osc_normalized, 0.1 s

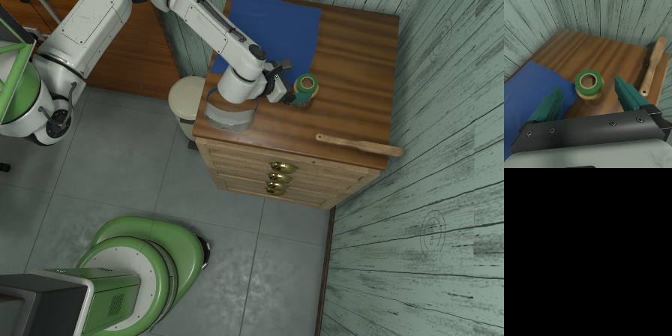R 626 -535 148, 49 -65 -58, -80 -60 0, 94. Camera 119 -500 987, 27 5 -96, 19 -98 0

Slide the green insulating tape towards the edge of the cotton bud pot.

[0.039, -0.050, -0.037, 0.001, -0.007, 0.007, -1.00]
